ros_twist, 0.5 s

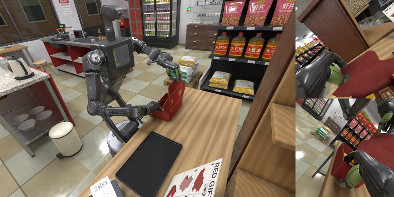R 450 -118 846, 5 43 -90, 5 90 44, 58, tips 15 10 124, 24 83 125, 6 83 126, -10 40 66, -21 39 59. L 540 13 1055, 40 -2 -92, -92 1 -40, 11, tips 15 -31 124, 24 -57 126, 6 -57 125, -10 -40 66, -21 -39 60. Base. Camera 868 -758 1477, -49 67 -56, 83 56 -7

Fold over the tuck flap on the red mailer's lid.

right_twist: {linear: {x: 0.000, y: 0.000, z: 0.000}, angular: {x: 0.00, y: 0.00, z: 0.00}}
right_gripper: {position: 0.058}
right_thumb: {thumb_x: 0.000, thumb_y: 0.000, thumb_z: 0.000}
right_index: {index_x: 0.000, index_y: 0.000, index_z: 0.000}
right_middle: {middle_x: 0.000, middle_y: 0.000, middle_z: 0.000}
right_ring: {ring_x: 0.000, ring_y: 0.000, ring_z: 0.000}
right_little: {little_x: 0.000, little_y: 0.000, little_z: 0.000}
left_twist: {linear: {x: -0.057, y: 0.004, z: -0.013}, angular: {x: -0.02, y: -0.51, z: 0.02}}
left_gripper: {position: 0.002}
left_thumb: {thumb_x: 0.001, thumb_y: -0.015, thumb_z: 0.000}
left_index: {index_x: 0.001, index_y: 0.001, index_z: 0.001}
left_middle: {middle_x: 0.000, middle_y: -0.005, middle_z: 0.002}
left_ring: {ring_x: 0.000, ring_y: 0.000, ring_z: 0.000}
left_little: {little_x: 0.000, little_y: 0.000, little_z: 0.000}
cmd_vel: {linear: {x: 0.000, y: 0.000}, angular: {z: 0.000}}
